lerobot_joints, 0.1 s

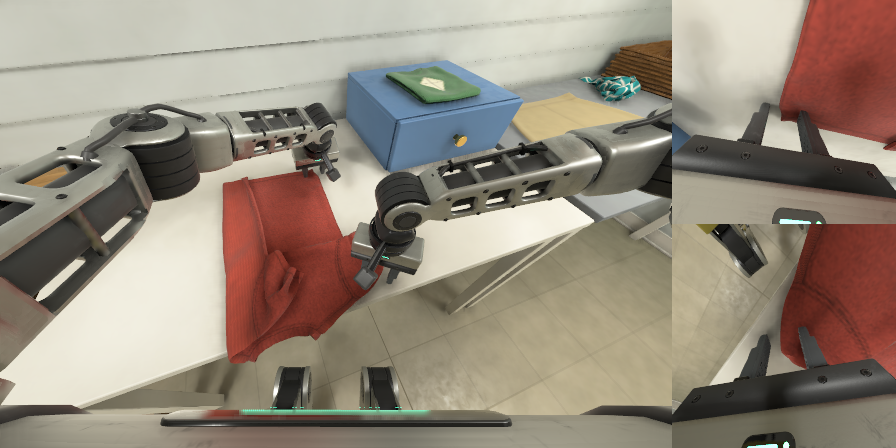R joints 88 31 -109 122 78 -74 112, 320 -85 795, 0 0 -100, 33 94 0, 40. L joints 82 3 -101 47 66 -65 72, 645 66 797, 42 14 -90, -32 95 0, 40. Torso joints 349. Base. Head 0 52. Camera 115 0 1215, 62 0 -78, 0 -100 0
{"right_j1.pos": 88.2, "right_j2.pos": 31.4, "right_j3.pos": -109.3, "right_j4.pos": 122.0, "right_j5.pos": 77.5, "right_j6.pos": -73.9, "right_j7.pos": 111.8, "right_grip.pos": 37, "left_j1.pos": 81.7, "left_j2.pos": 3.1, "left_j3.pos": -101.4, "left_j4.pos": 47.0, "left_j5.pos": 66.4, "left_j6.pos": -65.3, "left_j7.pos": 71.8, "left_grip.pos": 36, "t1.pos": 348.8, "forward.pos": 0.0, "left.pos": 0.0, "turn_left.pos": 0.0, "pan.pos": 0.1, "tilt.pos": 51.6}

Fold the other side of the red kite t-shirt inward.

{"right_j1.pos": 88.2, "right_j2.pos": 31.2, "right_j3.pos": -109.2, "right_j4.pos": 122.0, "right_j5.pos": 77.6, "right_j6.pos": -73.9, "right_j7.pos": 111.9, "right_grip.pos": 30, "left_j1.pos": 81.6, "left_j2.pos": 3.2, "left_j3.pos": -101.5, "left_j4.pos": 47.1, "left_j5.pos": 66.4, "left_j6.pos": -65.2, "left_j7.pos": 71.8, "left_grip.pos": 30, "t1.pos": 348.6, "forward.pos": 0.0, "left.pos": 0.0, "turn_left.pos": 0.0, "pan.pos": 0.1, "tilt.pos": 51.6}
